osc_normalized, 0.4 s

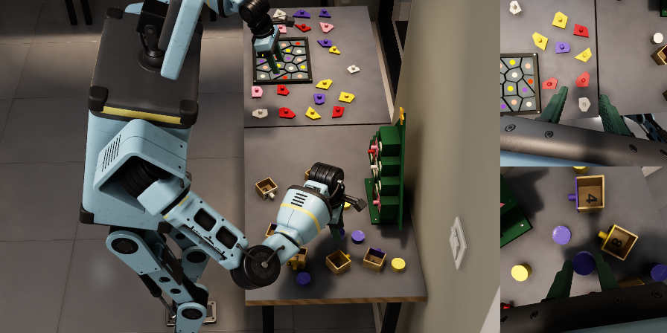R 491 -153 70, 20 -6 -98, -28 -96 0, 36. L 346 399 202, 33 -9 -94, -25 -97 0, 51. Base. Camera 283 -1342 1639, -1 67 -74, 100 -1 -3

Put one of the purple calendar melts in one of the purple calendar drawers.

[0.457, -0.292, 0.003, -0.003, 0.002, -0.222, 0.39, 0.000, 0.000, 0.000, 0.000, 0.000, 0.000, 0.08, 0.000, 0.000, 0.000]
